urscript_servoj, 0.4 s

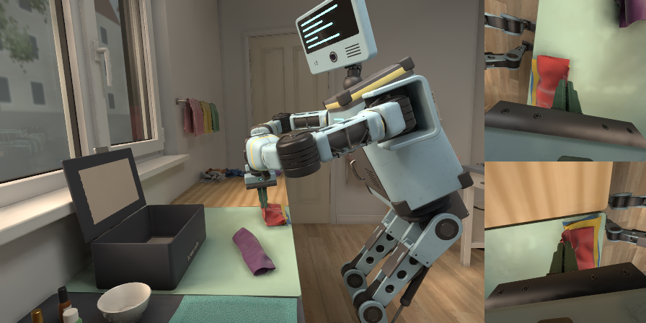R joints 115 29 -104 99 93 -74 -27, 475 -102 84, -9 7 -99, -99 -10 9, 2. L joints 99 33 -85 105 81 -86 -13, 455 105 80, -8 -10 -99, 99 9 -9, 2. Torso joints 409. Base. Camera 396 1146 389, 12 -98 -14, -99 -12 -5
servoj([2.0092, 0.5040, -1.8136, 1.7254, 1.6293, -1.2911, -0.4713]) # right
rq_move(251) # right
servoj([1.7291, 0.5707, -1.4769, 1.8255, 1.4197, -1.5000, -0.2335]) # left
rq_move(249) # left
set_torso([0.409])
set_base([0.000, 0.000, 0.0000])

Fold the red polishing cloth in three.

servoj([1.9541, 0.4219, -1.7773, 1.4903, 1.8533, -1.4625, -0.6379]) # right
rq_move(255) # right
servoj([1.7182, 0.5094, -1.4555, 1.6102, 1.6594, -1.5900, -0.3753]) # left
rq_move(255) # left
